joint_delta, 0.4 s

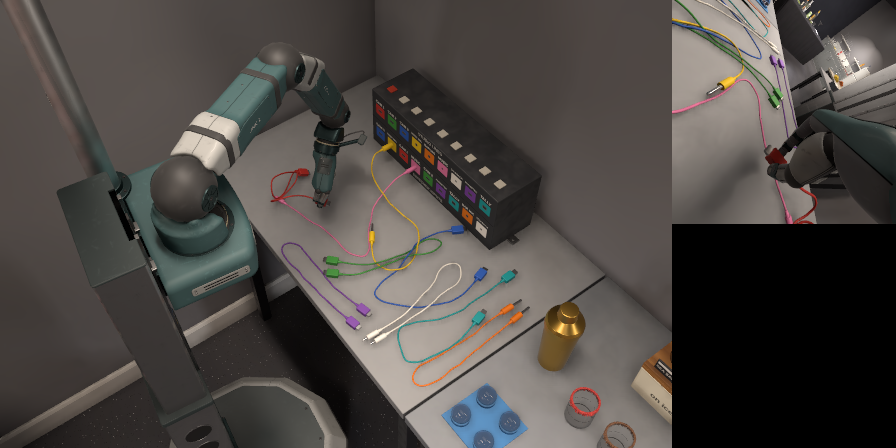R joints -36 82 69 65 159, 412 253 65, -15 16 -98, -61 -79 -4, 6, tips 16 32 124, 15 62 125, 7 45 63. Torso joints 929. Base. Camera -37 -884 1497, 24 57 -78, 89 -46 -6

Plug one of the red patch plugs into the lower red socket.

R542595392541581494t502517495i502483494m500500501 B500500500
